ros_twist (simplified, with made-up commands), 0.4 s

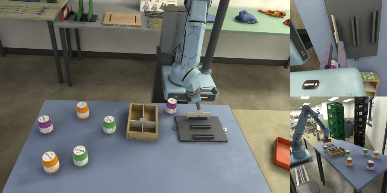R 435 7 98, 0 42 -91, 100 0 0, 16. Camera 1249 -327 803, -78 7 -63, 3 100 7

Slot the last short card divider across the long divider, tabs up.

twist: {linear: {x: -0.007, y: -0.003, z: -0.071}, angular: {x: -0.01, y: 0.01, z: 0.04}}
gripper: {position: 0.016}
